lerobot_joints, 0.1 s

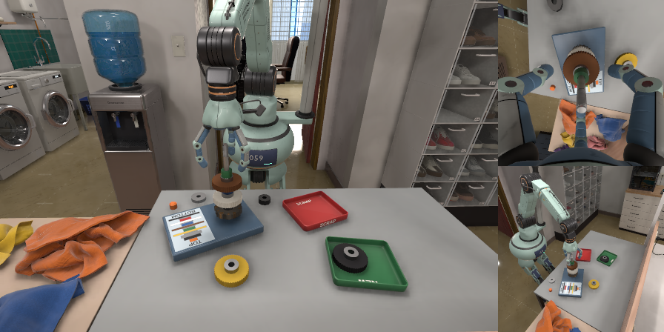R joints 13 20 96 2 55 -2, 476 -111 202, 0 0 -100, 98 -22 0, 90, tips 0 -54 146, 46 26 147, -46 26 146. Torso joints 262. Base. Camera 1043 -61 480, -89 1 -46, 1 100 0
{"j1.pos": 13.2, "j2.pos": 19.9, "j3.pos": 96.2, "j4.pos": 2.5, "j5.pos": 55.4, "j6.pos": -1.6, "grip.pos": 63, "thumb_x.pos": 0.0, "thumb_y.pos": -53.7, "thumb_z.pos": 146.4, "index_x.pos": 45.7, "index_y.pos": 26.5, "index_z.pos": 146.6, "middle_x.pos": -45.7, "middle_y.pos": 26.2, "middle_z.pos": 146.4, "t1.pos": 262.0, "forward.pos": 0.0, "left.pos": 0.0, "turn_left.pos": 0.0}

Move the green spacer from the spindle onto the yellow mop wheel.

{"j1.pos": 13.1, "j2.pos": 20.5, "j3.pos": 96.7, "j4.pos": 2.5, "j5.pos": 54.3, "j6.pos": -1.6, "grip.pos": 59, "thumb_x.pos": 0.0, "thumb_y.pos": -48.7, "thumb_z.pos": 146.4, "index_x.pos": 41.7, "index_y.pos": 23.5, "index_z.pos": 146.6, "middle_x.pos": -40.7, "middle_y.pos": 24.2, "middle_z.pos": 146.4, "t1.pos": 262.0, "forward.pos": 0.0, "left.pos": -0.1, "turn_left.pos": 0.0}
